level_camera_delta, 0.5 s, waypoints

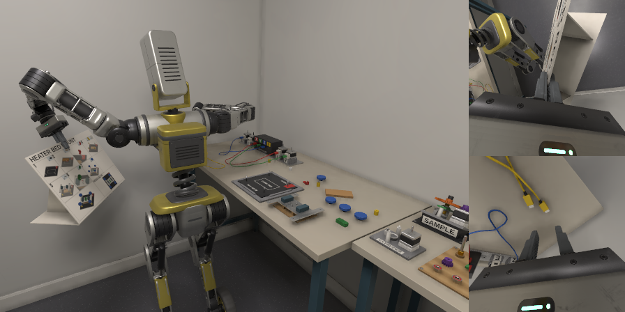R -200 473 1726, 4 93 37, -98 -3 17, 34. L -711 352 1153, 48 86 -20, -87 49 4, 3. Base. Camera 573, 0 32 95, 100 0 0

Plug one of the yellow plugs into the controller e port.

R496522507501491496500 L500499500500500499497
